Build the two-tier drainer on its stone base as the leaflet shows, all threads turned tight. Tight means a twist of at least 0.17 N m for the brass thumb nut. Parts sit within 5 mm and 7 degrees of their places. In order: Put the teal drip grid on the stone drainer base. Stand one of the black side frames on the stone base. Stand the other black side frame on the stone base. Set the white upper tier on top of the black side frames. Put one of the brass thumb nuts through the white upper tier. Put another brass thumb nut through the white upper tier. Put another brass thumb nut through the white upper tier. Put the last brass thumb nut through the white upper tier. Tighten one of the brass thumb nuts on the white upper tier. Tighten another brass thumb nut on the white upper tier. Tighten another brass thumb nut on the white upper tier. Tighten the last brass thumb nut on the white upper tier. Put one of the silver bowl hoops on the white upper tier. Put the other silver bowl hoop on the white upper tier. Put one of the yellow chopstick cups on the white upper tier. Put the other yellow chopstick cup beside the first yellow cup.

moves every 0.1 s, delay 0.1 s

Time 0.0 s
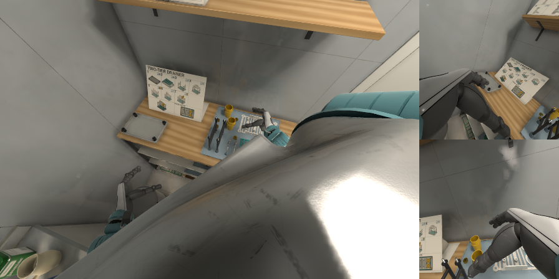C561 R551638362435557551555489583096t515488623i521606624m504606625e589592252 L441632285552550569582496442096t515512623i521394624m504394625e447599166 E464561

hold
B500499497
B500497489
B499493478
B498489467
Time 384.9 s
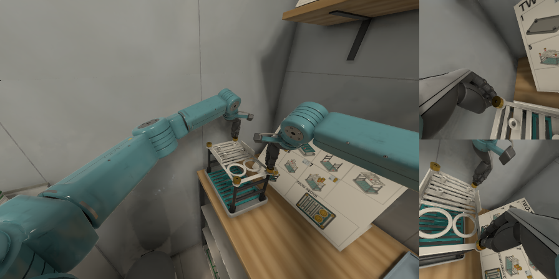C529 R553574345499600500528500596000t515540624i524552625m507552626e583529257 L530576400500600502464502407000t509450619i524442626m507443627e465542332 E534529

Rt500483500i500517500m500518500 L502502495t505528505i501487500m500487499
R501500500500498500500t500489500i499512500 L503502494499498500500t508527504i500491500m499491500
R501500500500495500500 L501503497500495500500t507519502
R500500500500494500500 L499501499500493500500t503505501
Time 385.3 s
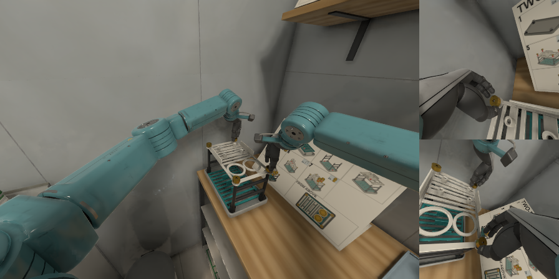C529 R553574346499600500526500597032t515523624i524570626m507571625e583530258 L531576399500600501466502406034t515479624i524429626m507429625e464542332 E534529

R499500500500493500500 L499500499500493500500t500498500
R500500500500493500500 L501499498500493500500t498494500
R501500500500493500500 L501500498500493500500
R501500500500494500500 L500500499500493500500
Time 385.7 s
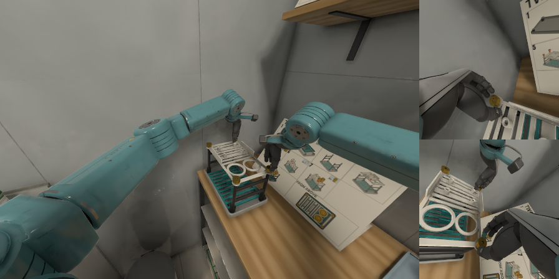C529 R553574345499600500516500599034t515522624i524571626m507572626e585531257 L531577398500600502476502403035t516479625i524429626m506429625e465542332 E534529

R500500500500494500500 L500500500500493500500
R500500500500493500500 L500500500500493500500
R500500500500493500500 L500500500500494501500
R500502500 L499500500500496501500
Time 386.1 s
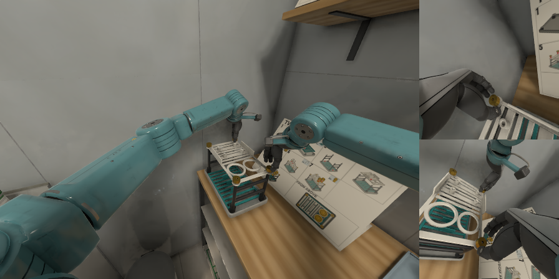C529 R553574345499600500506500600034t515522624i524571626m507572626e586532256 L531577398500600502486502401034t515478625i524429626m506429625e467542331 E534529

R500504500 L500501500
R500505500
R500505500 L500502500
R500505500
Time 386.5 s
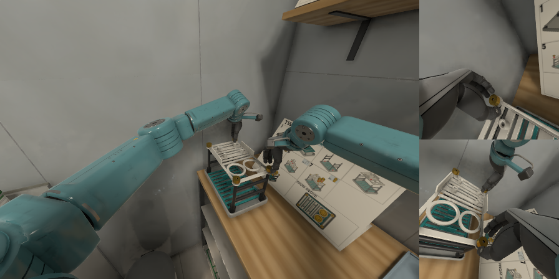C529 R553576345499600500504500600034t515522624i524571626m507572626e587533256 L531577398499600502488502401034t515478625i524429626m506429625e469541331 E534529

R500504500 L500501500
R500502500
R500501500
hold
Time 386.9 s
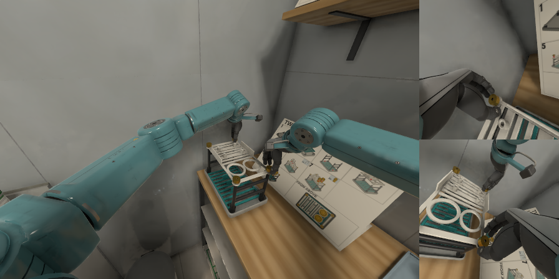C529 R553577345499600500504500600034t515522624i524571626m507572626e587534256 L530577398499600502488502401034t515478625i524429626m506429625e468542331 E534529

hold
R500501500t500503500i500496500m500498500 L500501500t500498500i500502500m500502500
R500502500t500506500i500493500m500494500 L501502500t500494500i500506500m500505500
L501502500
Rt500505500i500493500m500494500 L500501500500501500500t500494500i500506500m500505500
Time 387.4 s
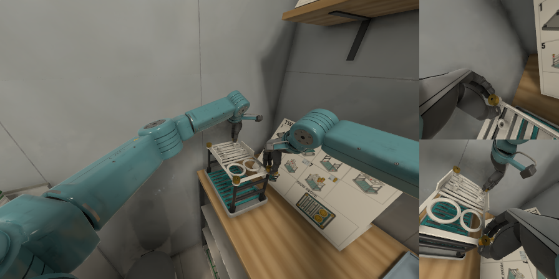C529 R553578345499600500504500600029t515524624i524568626m507570626e587534256 L531578398499600502488502401030t515476625i524431626m506431625e469542331 E534529

Rt500500499i500493500m500494500 Lt500495500i500506500m500505500
R501500500500501500500t500499500i500493500m500494500 Lt500495500i500501500m500505500
Ri500493500m500494500 Lt500495500m500501500
R500500500500502500500i500498499m500494500 L500501499500502500500t500495499i499505499m500503499
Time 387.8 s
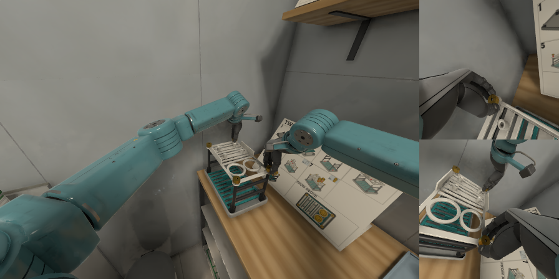C529 R553578345499600500505500600021t515526624i524561626m507562626e587534256 L531578398499600502487502401019t515470625i525435626m506436626e468542331 E534529

R500500500500506500500t500507498i499494497m500497498 L500501499500507500500t501484495i498512497m500508497
R500501500500511500500t502520494i498489495m499493495 L500500500500511500500t502478492i498515496m500512495
R500500499500514500500t503530489i497484494m499488493 L500500500500513499500t502476490i497515495m500513494
R500499499500514500500t503524493i497488496m499490496e493492503 L500500500500514499500t502478491m499511495
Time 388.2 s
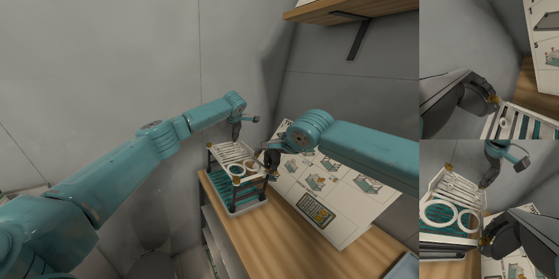C529 R553578346499600500514500599017t515527624i524558625m507560625e586533257 L531578398499600502478502402016t516468625i524436626m506437626e466543332 E534529

R500499500500514500500t503521494m499491496 L501500500500515500500t501477491m499512495
R500499500500514500500 L501500499500515500500t500474489i498516494m499512494
R501500500500515500500t506522493i497488495m499490495 L501500499500514500500t500472488i498518494m500513494
R501500500500515500500t508525491i497486494m500488494 L501499499500514500500
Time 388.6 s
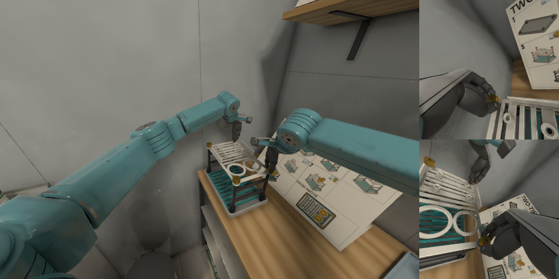C529 R553578345498600501534500594015t512528624i524557626m506560625e583531258 L531578398500600502459502409015t518467624i524436626m505439625e463544332 E534529

R501499500500514500500t509528490i497485494m500487494 L501499499500515500500t498472488
R501499499500514500500t510529489m500486493 L501499499499515500500t496473488i496518493
R501499499500515500500t512529489m499486493 L502499499499515500500
R501499499500514499500e487506507 L502499498500514499500
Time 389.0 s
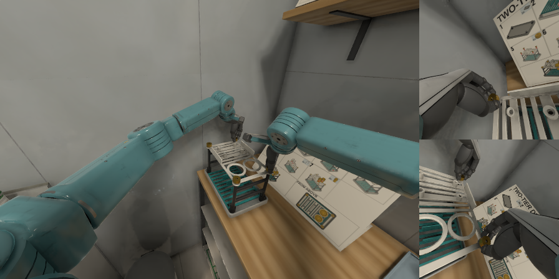C529 R553578345498600501555500584014t509529623i525556625m507560625e579530260 L530578398500600501439501421013t522466624i524436626m505440624e461544332 E534529

R501499500500509499500 L502499498500510499500t492473488i497519493m501510495
Rt515529489
R501499499 Lt489474488i498520493
Rt517529488m498484492
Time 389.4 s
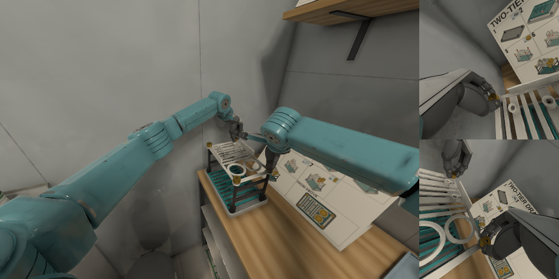C529 R553578346499600501563499578013t508529623i525555625m507561625e575532261 L530578399501600502431502427013t523466624i524435626m505441624e461545332 E534529

Lt488473488
L503499497500502500500
Rt518529488i495486493 L503499497500503500500t487473488
hold
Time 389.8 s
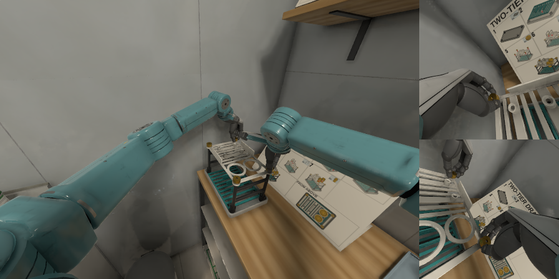C529 R553578345499600501563499578014t509529623i525556625m506561625e575532261 L530578398501600502431502428013t523466624i526435626m505440624e461545332 E534529

Lt486473487
hold
hold
Rt509516496i499491497m500492497 L502499498499501500500t494486495i498510497m501505497
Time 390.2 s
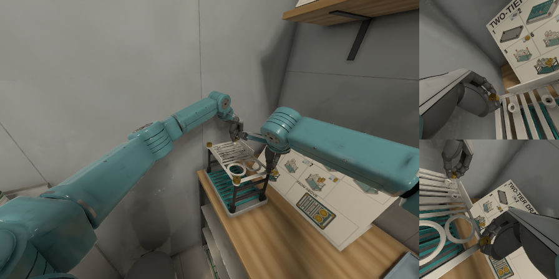C529 R553578345499600501562499578015t511529623i523557625m506561625e575532261 L530578398501600502430502428014t521466624i526436626m505440625e461545332 E534529

Rt499500500i500499500m500499500 Lt501500500i500499500m500501500
Rt500499500i500501500m500501500 L502498498t501501500m500499500
R501498500499500500500t500499500i499502500m500502500 L502497498t500501500i500498500m500498500
Rt501499500i499502500m500502500 L502498498500500500500t500501500i500498500m500498500
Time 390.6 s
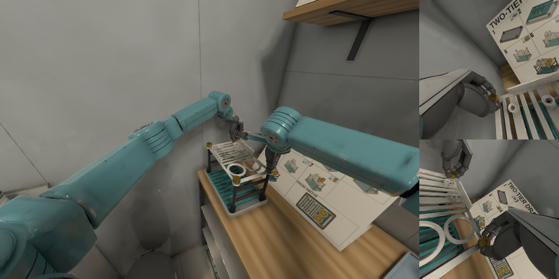C529 R553578345499600502563499578018t510527624i524558626m506561626e575532261 L530578398501600501430502428016t522468624i526434626m504439625e461545332 E534529

Rt501499500i499502500m500503500 L502498498t500502500i500497500m500497500
R499499499t502494500i500512500m500508500 Lt497509500i499494500m501492500
Rt504493500i500512499m500508500 Lt495508500i498496499m501491499
Rt504496500i501508499 L500500500500499500500t495506500m502492500
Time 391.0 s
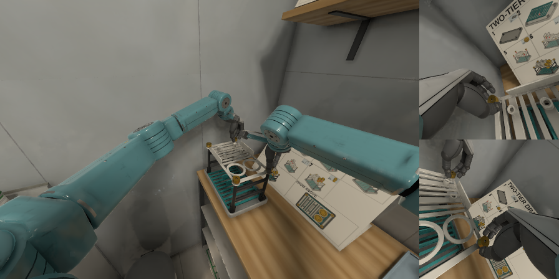C529 R553577345499600501563500578029t512523624i523566626m506567625e575532262 L531577398501600501430502429027t521473624i526429626m505432625e461544333 E534529

R500501500500499500500t502501500 Lt496503500i499500499m501498500
Rt501503500
R500500500 Lt498501500m500502500
Rt500500501i500501501m500501500 Lt499502500i500499500m501500500
Lt499501500m500499500
